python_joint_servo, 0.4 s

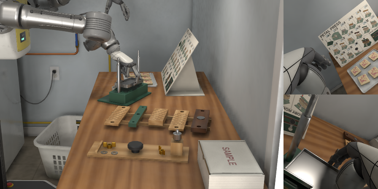R joints 83 21 -95 108 52 -98 139, 579 47 90, 0 0 -100, 86 -50 0, 63, tips 12 10 134, 26 90 135, 7 90 135, -11 47 60. L joints 0 82 22 127 75 -82 35, 503 501 322, 0 0 -100, -100 0 0, 104, tips 9 10 133, 25 -112 135, 7 -113 135, -11 -113 131. Torso joints 732. Base. Camera 644 -1862 639, 0 95 -31, 100 0 0
right.servo_j([1.450, 0.370, -1.666, 1.887, 0.906, -1.706, 2.422])
right.gripper.move(0.063)
right.move_thumb(0.012, 0.010, 0.134)
right.move_index(0.026, 0.090, 0.135)
right.move_middle(0.007, 0.090, 0.135)
right.move_ring(-0.011, 0.047, 0.060)
left.servo_j([0.003, 1.433, 0.381, 2.224, 1.317, -1.428, 0.603])
left.gripper.move(0.104)
left.move_thumb(0.009, 0.010, 0.133)
left.move_index(0.025, -0.112, 0.135)
left.move_middle(0.007, -0.113, 0.135)
left.move_ring(-0.011, -0.113, 0.131)
torso.move(0.732)
base.move(0.000, 0.000, 0.000)

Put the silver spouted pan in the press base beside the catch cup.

right.servo_j([1.437, 0.379, -1.663, 1.905, 0.885, -1.702, 2.448])
right.gripper.move(0.049)
right.move_thumb(0.015, 0.055, 0.123)
right.move_index(0.024, 0.066, 0.132)
right.move_middle(0.006, 0.067, 0.129)
base.move(0.000, 0.000, 0.001)
